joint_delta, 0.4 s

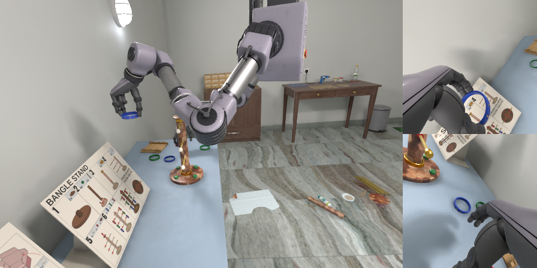R joints 28 -6 59 27 -69 -64, 576 -117 827, 0 0 -100, 50 87 0, 84, tips 15 -2 124, 25 96 125, 5 97 125, -11 40 66, -27 38 59. L joints 15 50 128 46 -93 28, 482 402 1174, 0 0 -100, -100 0 0, 63, tips 15 -7 124, 24 -84 125, 5 -85 125, -12 -43 56, -28 -40 52. Torso joints 564. Base. Camera -108 1017 1380, 41 -84 -36, -91 -41 -7

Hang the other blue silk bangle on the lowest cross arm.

R498503504502498499501t500500500i500501500m500500500r500500500l500500500 L506487500495485495485t500488500i500506500m500506499r500500500l500500501 B513567572
